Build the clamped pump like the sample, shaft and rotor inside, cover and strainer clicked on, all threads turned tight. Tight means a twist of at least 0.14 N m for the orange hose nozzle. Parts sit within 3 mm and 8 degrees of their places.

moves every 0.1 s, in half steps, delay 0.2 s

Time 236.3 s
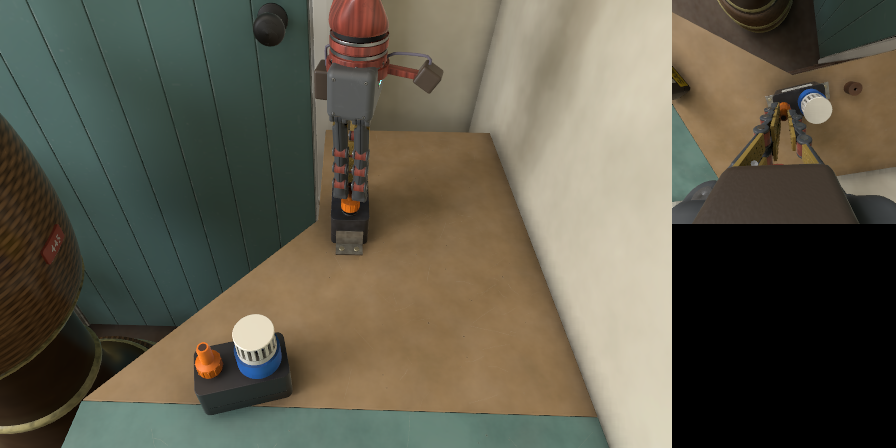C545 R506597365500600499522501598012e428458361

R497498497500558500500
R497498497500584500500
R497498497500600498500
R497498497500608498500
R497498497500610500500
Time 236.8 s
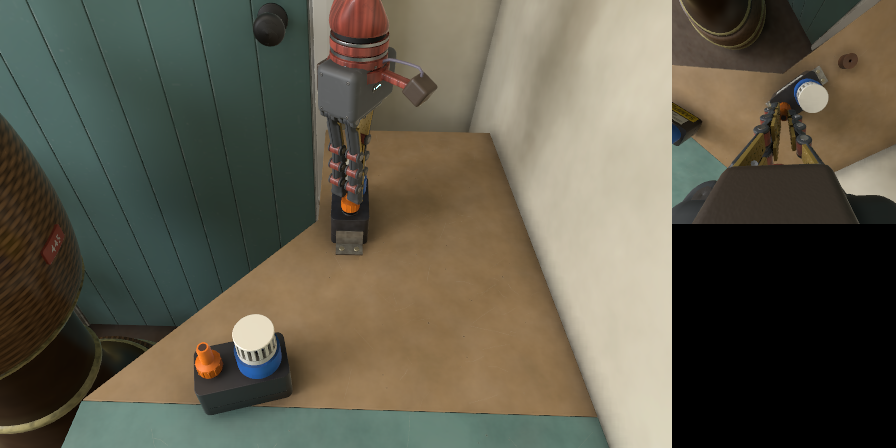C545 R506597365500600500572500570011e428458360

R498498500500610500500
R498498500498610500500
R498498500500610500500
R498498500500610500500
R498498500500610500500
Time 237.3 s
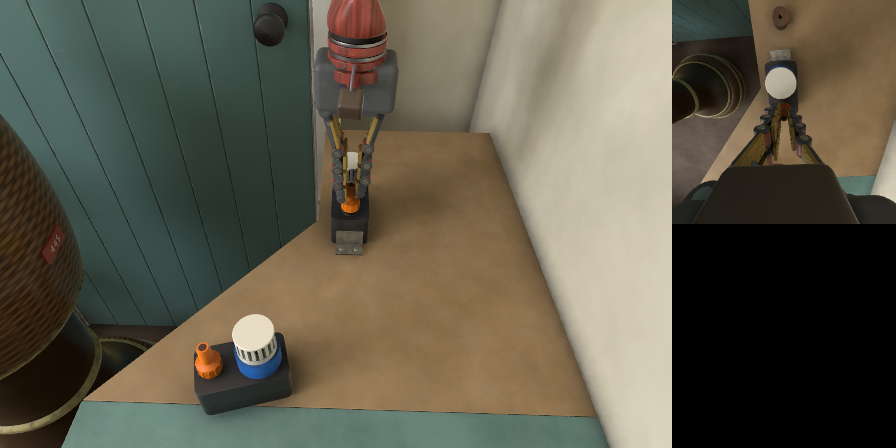C545 R506598365500600500597500474011e428458360

R498498500500610500500
R500498500500610498500
R500498498499610498500
R500498498499610498500
R500498498500610498500
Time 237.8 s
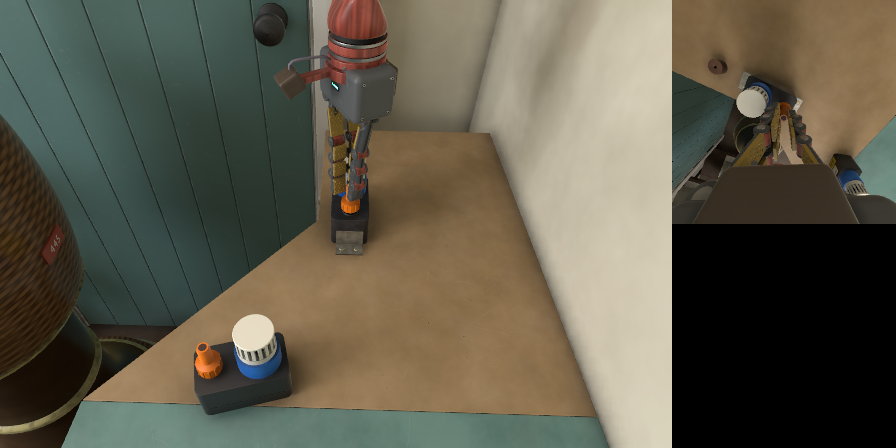C545 R506598365500600499517499401011e428458360

R500498498500610498500
R500498498500610498500
R500498498499610498500
R501498496499610498500
R501498496499608498500
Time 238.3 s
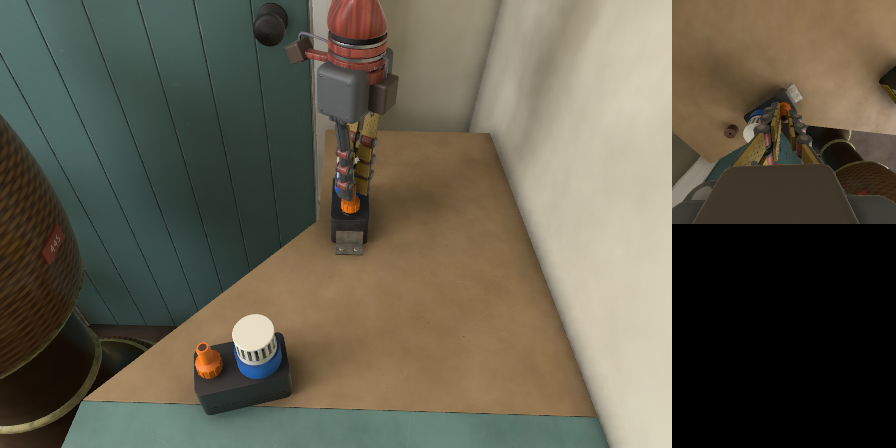C545 R506598366500600500424499435011e428458360

R501498496500608498500
R501498496499610498500
R501498496499610498500
R499498496499610498500
R499498496499610498500
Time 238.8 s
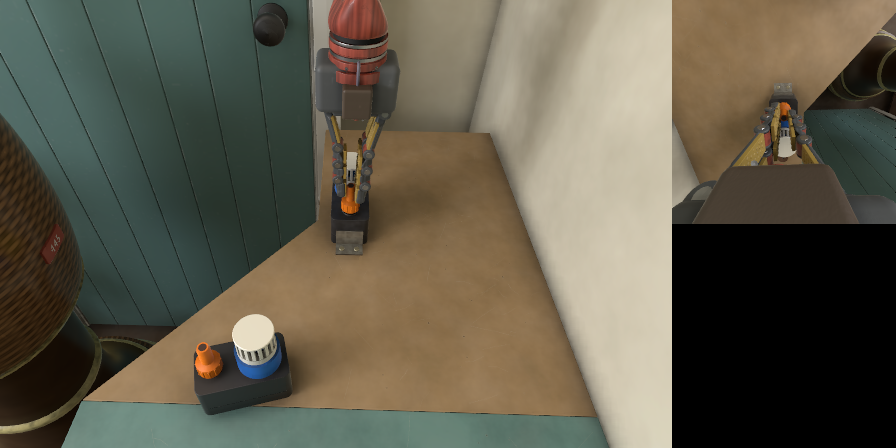C545 R506598366500600500402500521011e428458360

R499498496498610500500
R499498496498604500510
R499496496498576500506
R497496495499542498500
R497496495499518498500
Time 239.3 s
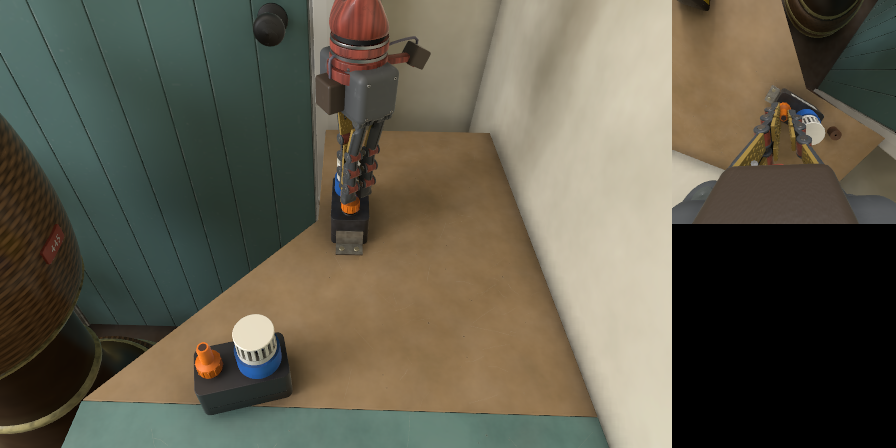C545 R506598366499600500458499591011e428458360

R497496495498506500500
hold
hold
hold
hold
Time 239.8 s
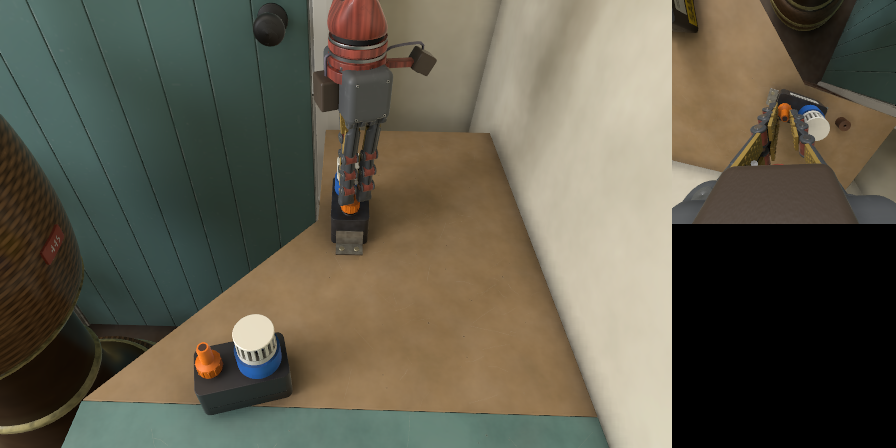C545 R506598365500600500466500594017e428458360

R498496500500472500500
R498498500500442500500
R499498498502416500500
R499498498502398500500
R499496496502392500500
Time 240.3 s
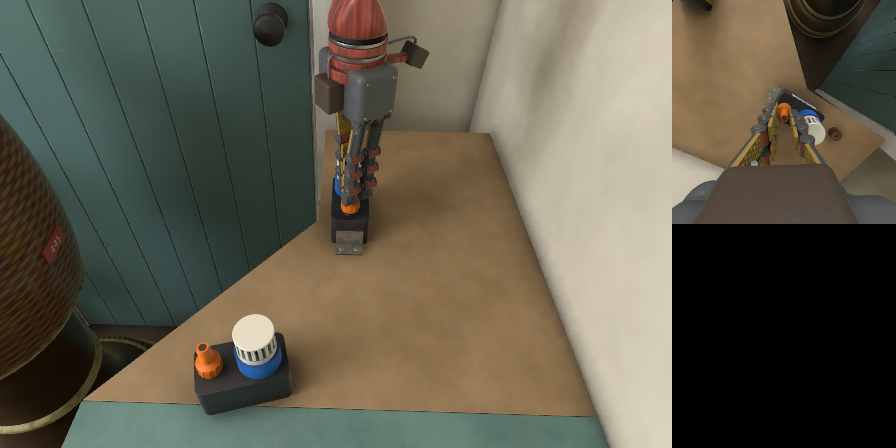C545 R506598365500600500426500567017e428458360

R499496498500390500500
R499496498500390500500
R499496498502390500500
R499496498502390500500
R499498498500390500500
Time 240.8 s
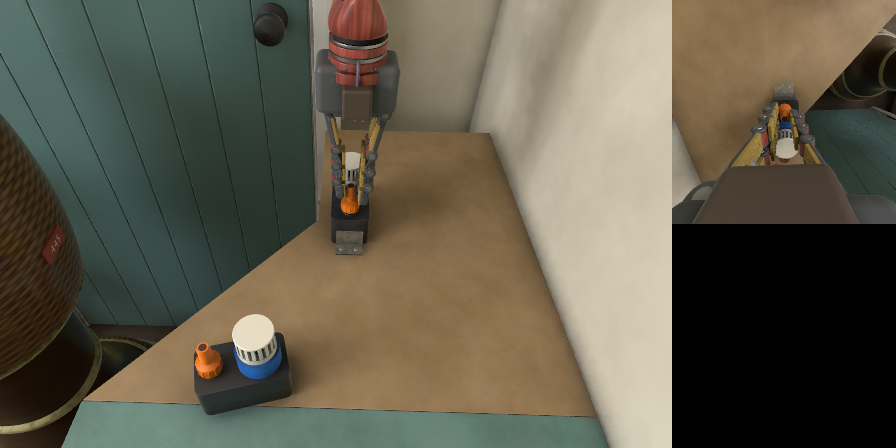C545 R506598365500600500404500471017e428458360

R498498500500390500500
R496496499501392502500
R496496499501392502500
R497496497500390500500
R496498499500390500500
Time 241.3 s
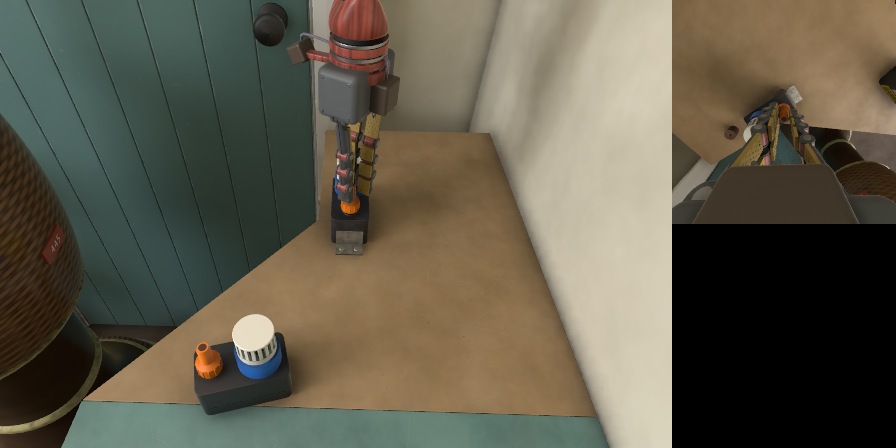C545 R506598365500600500465500406017e428458360

R496496499502390500500
R497496497502390500500
R499496496502390500500
R499498498500390500500
R499498498500390500500
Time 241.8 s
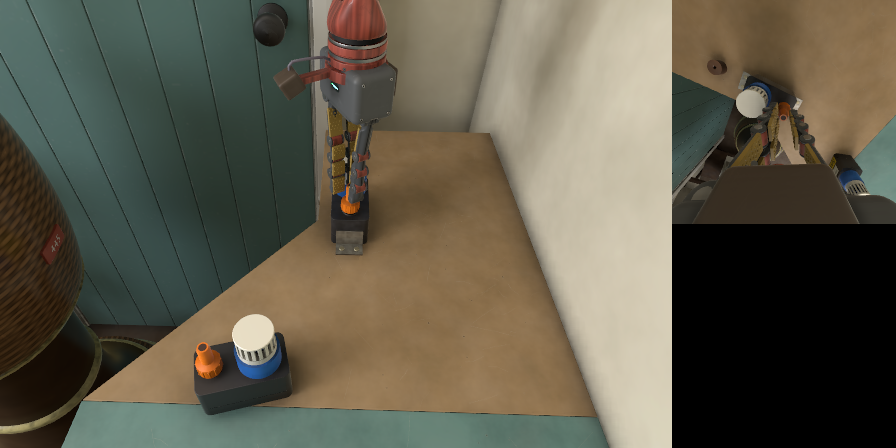C545 R506598365500600500571500429017e428458360

R498496500500390500500
R500496500502390500500
R500496500502390500500
R498498500502390500500
R498498500500390500500
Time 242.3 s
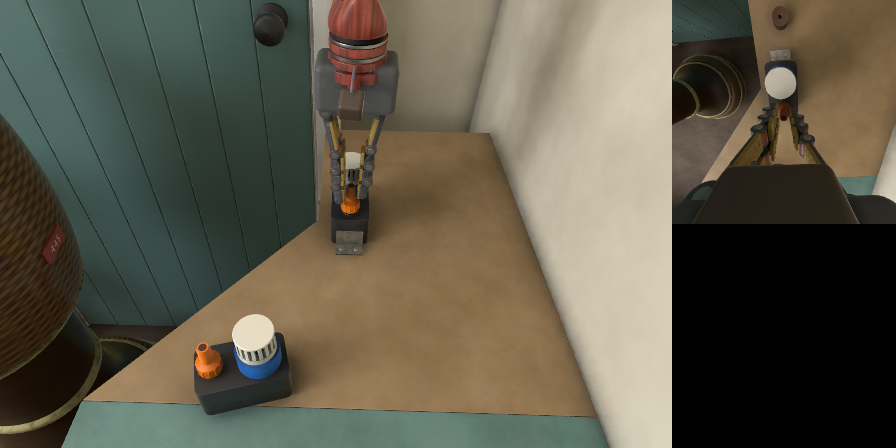C545 R506598365500600500599500515017e428458360

R498496500500392500500
R498496500502392500500
R497496497502396500483
R497498497500424500500
R499496498500458500500
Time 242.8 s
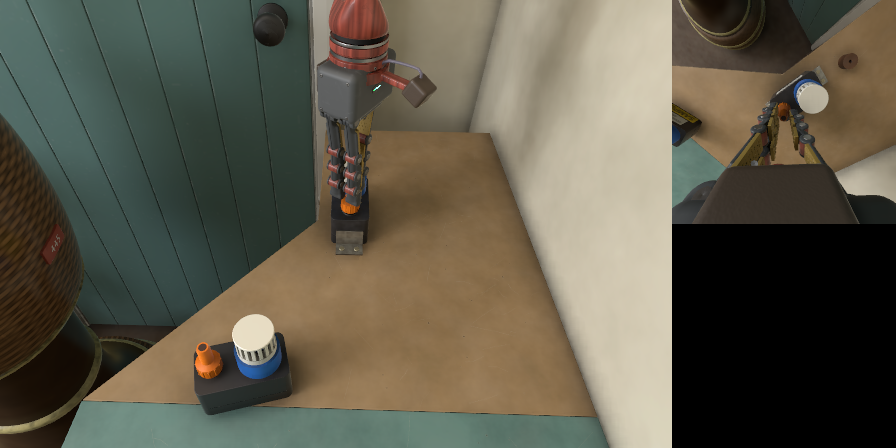C545 R506598365500600500540500592017e428458360

R498496500500482500500
hold
hold
hold
hold
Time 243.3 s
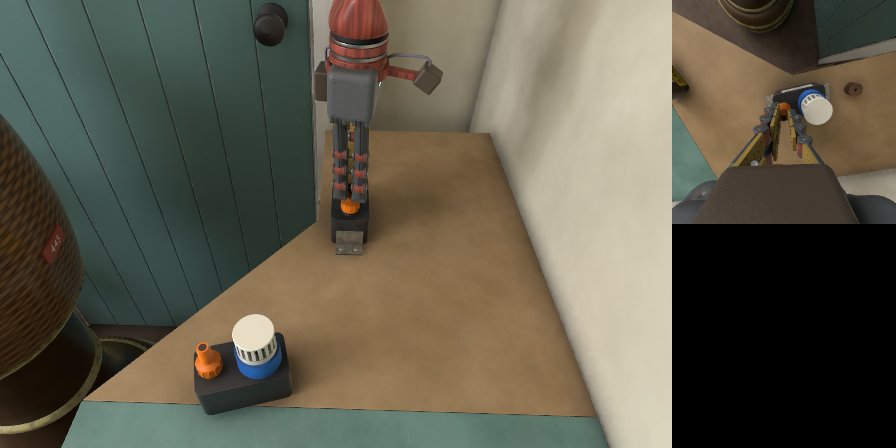C545 R506598365500600499521501598012e428458361

hold
R497496497500528500500
R497498497500558500500
R497498497500584500500
R497498497500600500500
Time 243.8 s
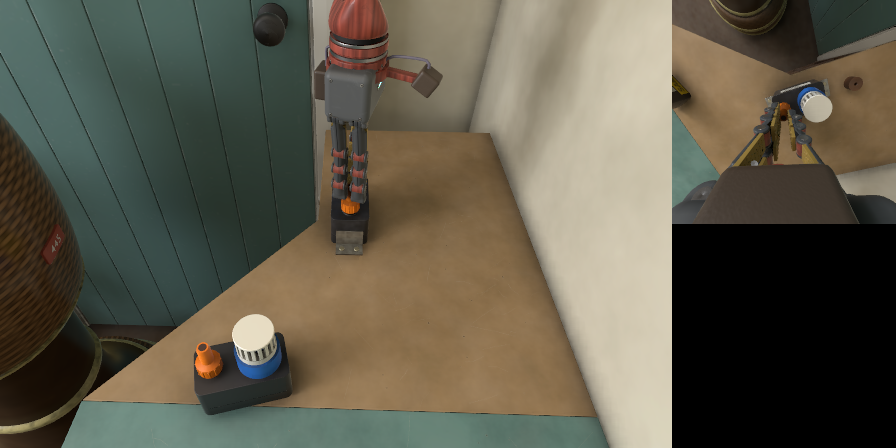C545 R506598365500600500541500591011e428458360

R497498497498608500500
R497498497498610500500
R497498497498610500500
R499498498500610500500
R498498500500610498500
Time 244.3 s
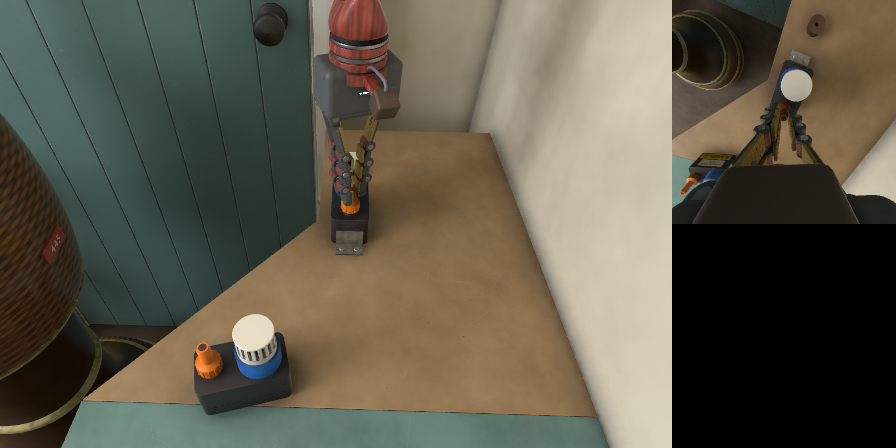C545 R506598365500600500600500505011e428458360

R498498500499610498500
R498498500498610500500
R498498500500610500500
R499498498500610498500
R499498498500610498500
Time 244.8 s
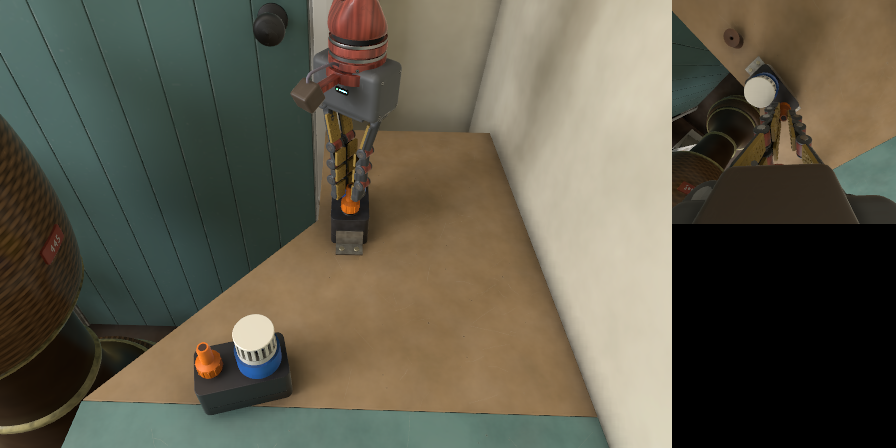C545 R506598365500600500564500423011e428458360

R500498498498610500500
R500498498498610500500
R500498498499610498500
R500498498500610498500
R500498498500610498500
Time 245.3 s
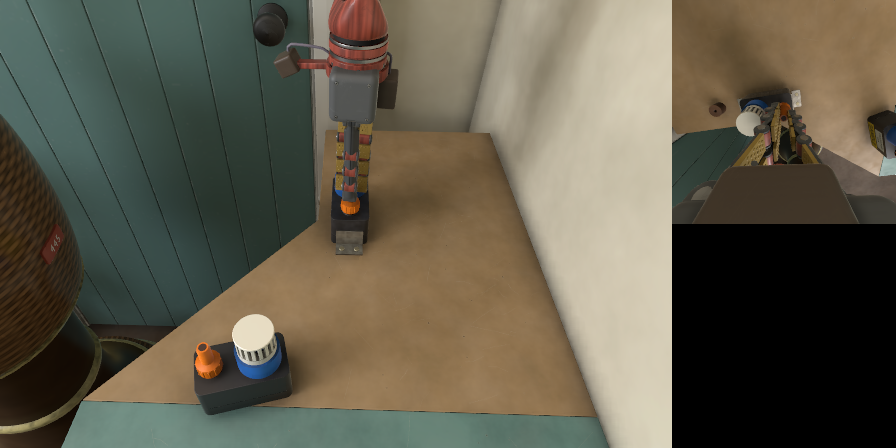C545 R506598365500600499457499410011e428459361

R500498498499610498500
R500498498499610498500
R500498498499610498500
R501498496499610498500
R499498496499610498500
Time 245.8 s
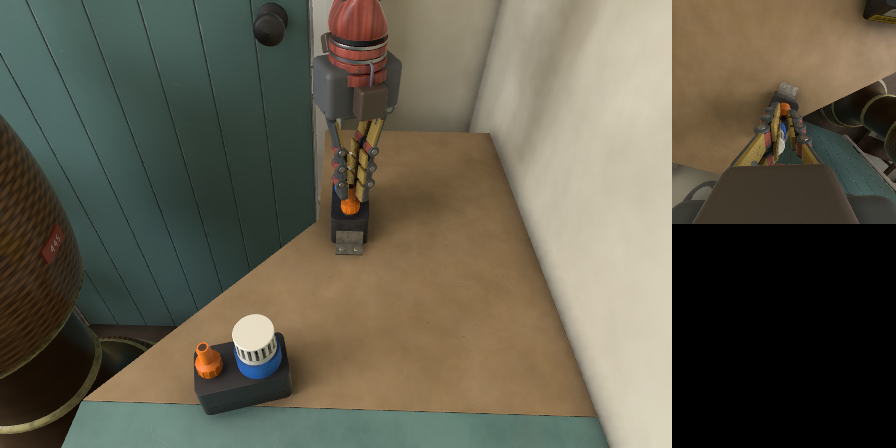C545 R506598366499600500400499490011e428459360

R499498496499610498500
R499498496499610498500
R499498496499610498500
R499498496498604500510
R499496496498576500506
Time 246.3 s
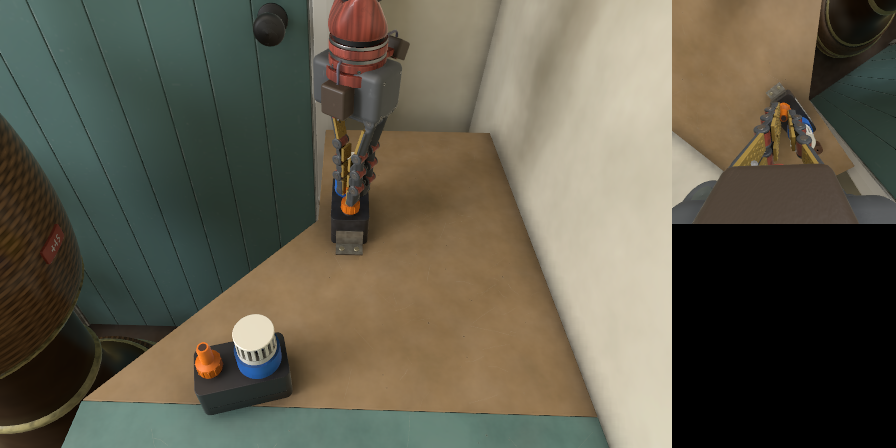C545 R506598366500600500440500580011e428459360

R499496496498542500500
R499496496499518498500
hold
R499496498500500500500
hold
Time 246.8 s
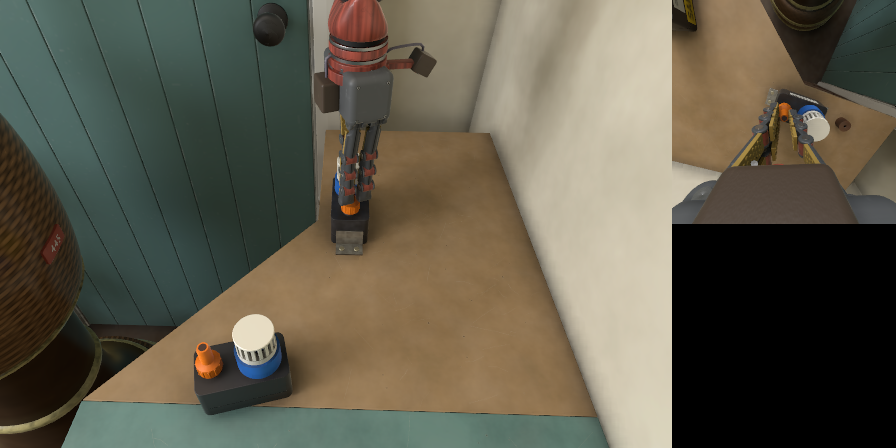C545 R506598365500600500466500594017e428459360

hold
hold
R496496499500472500500
R496496499500442500500
R499498498500416500500
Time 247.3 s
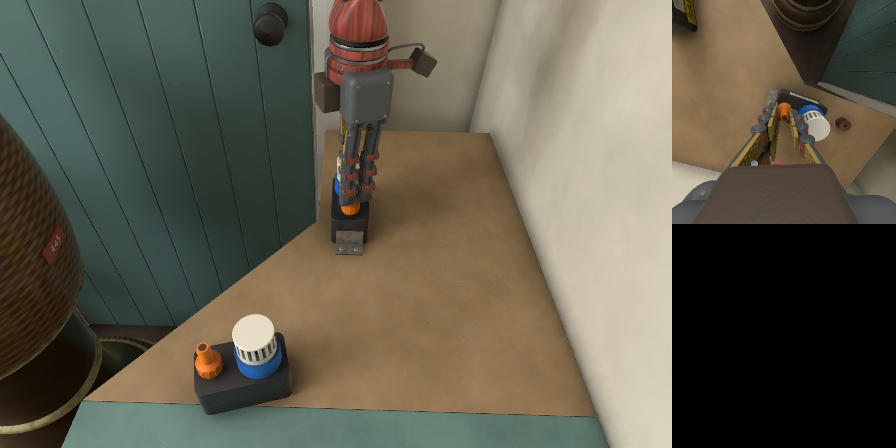C545 R506598365500600500458500591017e428459360

R499498498502400500500
R499496498502392500500
R499496496502390500500
R499496496500390500500
R499498496500390500500
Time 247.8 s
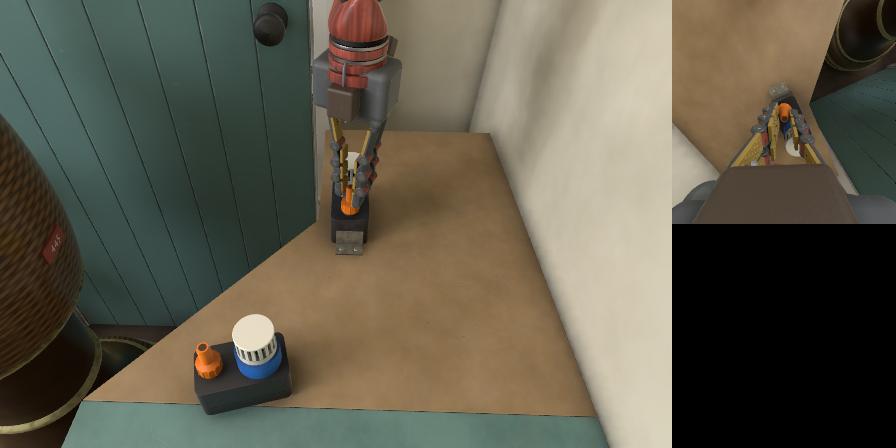C545 R506598365500600500403500522017e428459360

R499496498502390500500
R498496500502392500500
R498496500500392500500
R496498499500390500500
R496498499501390502500
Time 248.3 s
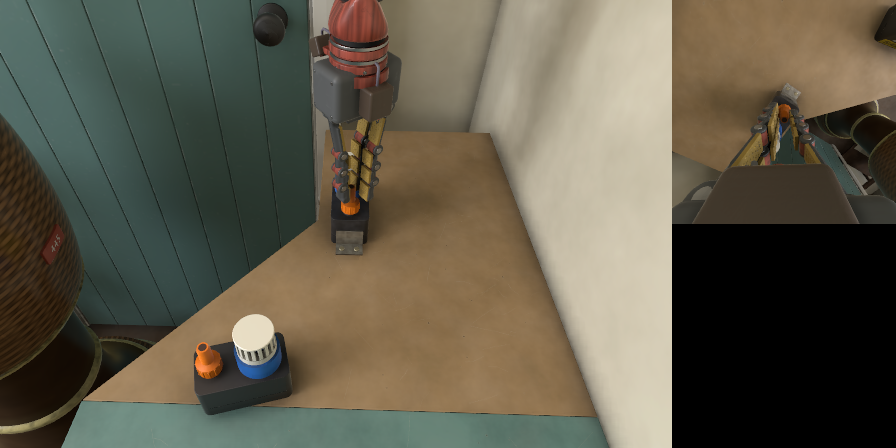C545 R506598365500600500438500421017e428459360

R496496499501390502500
R498496500500390500500
R497496497500390500500
R497498497502390500500
R497496497502390500500
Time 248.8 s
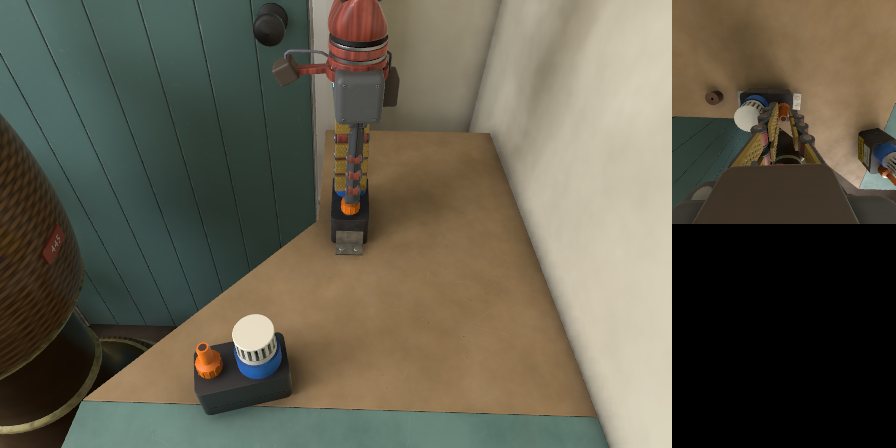C545 R506598365500600499536500407017e428458360

R499496498500390500500
R499496498500390500500
R500498498502390500500
R500498500502392500500
R498496500500392500500
